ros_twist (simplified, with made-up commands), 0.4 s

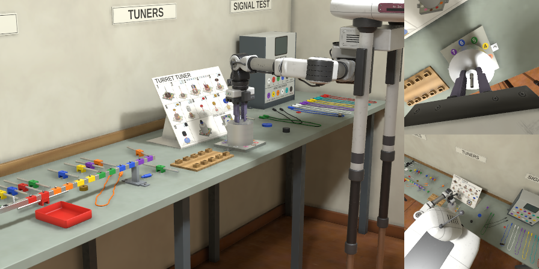R 547 304 109, 0 -1 -100, -26 -97 1, 24. Base. Camera -793 2336 659, 58 -78 -24, -80 -60 -1

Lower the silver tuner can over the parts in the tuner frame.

twist: {linear: {x: 0.000, y: 0.000, z: 0.000}, angular: {x: 0.00, y: 0.00, z: 0.00}}
gripper: {position: 0.037}
cmd_vel: {linear: {x: 0.000, y: 0.000}, angular: {z: 0.000}}
